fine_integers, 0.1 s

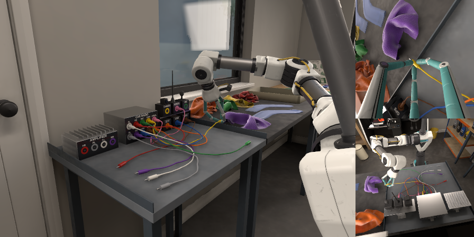R 672 -443 51, 1 -55 -84, -3 84 -55, 11, tips 0 -11 199, 12 5 199, -11 5 199. Base. Camera 87 522 357, 64 -72 -26, -75 -66 0
67182,-44315,5077,-488,30069,-8967,1107,0,-1139,19880,1164,540,19912,-1060,467,19939,0,0,0

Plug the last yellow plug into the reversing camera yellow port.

67202,-44860,4075,-107,30146,-8917,0,0,-1186,19936,882,492,19821,-812,466,19852,3,11,0
